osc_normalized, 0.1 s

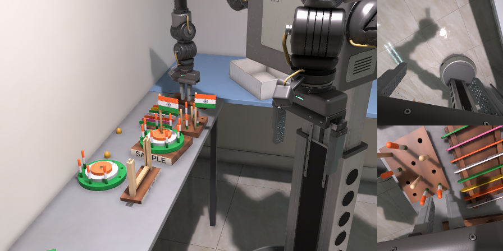R 64 -617 116, 0 0 -100, 48 -88 0, 20. L 495 394 505, 0 0 -100, 0 -100 0, 110. Base. Camera 1019 827 908, -49 -73 -47, -83 56 -2

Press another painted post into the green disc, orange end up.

[0.004, 0.005, -0.024, 0.000, 0.000, 0.000, 0.63, 0.000, 0.000, 0.000, 0.000, 0.000, 0.000, -1.00, 0.000, 0.000, 0.000]
